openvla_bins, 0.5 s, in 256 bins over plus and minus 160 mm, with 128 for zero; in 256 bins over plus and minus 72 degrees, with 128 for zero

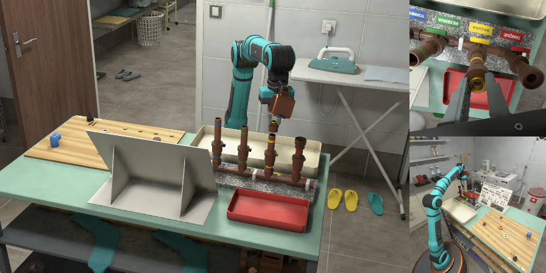R 239 -54 1611, -2 89 46, 99 -3 10, 21. Base. Camera 1811, 2 -89 -46

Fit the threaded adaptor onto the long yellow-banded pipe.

126 141 136 128 128 128 0 128 128 128
